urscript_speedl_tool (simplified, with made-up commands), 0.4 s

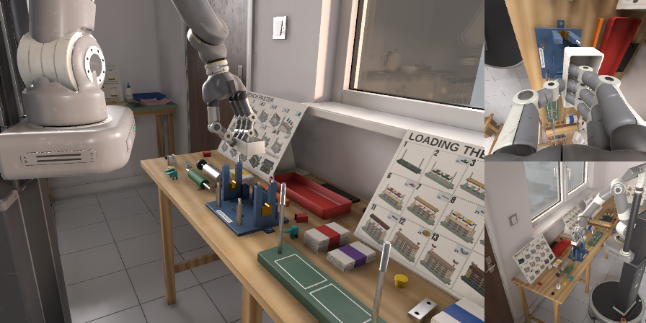R -16 243 917, 26 96 -7, 86 -19 48, 0, tips 0 -11 175, 30 9 177, 0 10 177, -30 10 178. Base. Camera 463, 0 32 95, 100 -2 0

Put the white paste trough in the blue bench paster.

speedl(in_tool([-0.036, -0.049, 0.209, -0.01, 0.01, -0.06]), a=5)
rq_move(255)
set_thumb([0.000, 0.000, 0.000])
set_index([0.000, 0.000, 0.000])
set_middle([0.000, 0.000, 0.000])
set_ring([0.000, 0.000, 0.000])
set_base([0.000, 0.000, 0.000])
